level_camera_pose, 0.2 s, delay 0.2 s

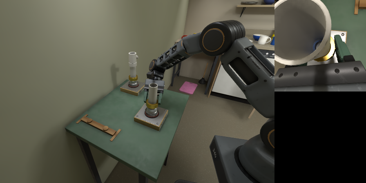R 70 403 525, -18 63 -76, -97 1 24, 60. Camera 513, -1 55 84, 100 1 0
R517601381482563424403501524060

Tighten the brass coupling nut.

R518600381429563468460501592056
